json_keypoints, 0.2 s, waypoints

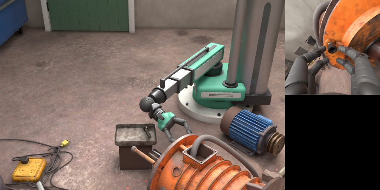R 241 746 280, -71 66 -26, 64 43 -64, 29, tips 19 -24 146, 18 22 146, -18 17 145, -18 -17 145. Camera 349 1907 1184, 6 -86 -51, -100 -6 -1
{"arm": {"points": [325.8, 666.9, 310.6, 225.3, 735.4, 295.4, 256.7, 756.6, 263.7], "thumb": [19.3, -23.5, 146.0], "index": [18.4, 21.9, 146.1], "middle": [-18.4, 17.3, 145.5], "ring": [-18.4, -17.0, 145.5]}}

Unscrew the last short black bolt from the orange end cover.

{"arm": {"points": [325.7, 666.9, 310.6, 225.2, 735.4, 296.0, 256.2, 756.5, 264.3], "thumb": [18.7, -22.5, 146.6], "index": [18.4, 21.8, 146.4], "middle": [-18.4, 20.6, 146.3], "ring": [-18.4, -21.8, 146.5]}}
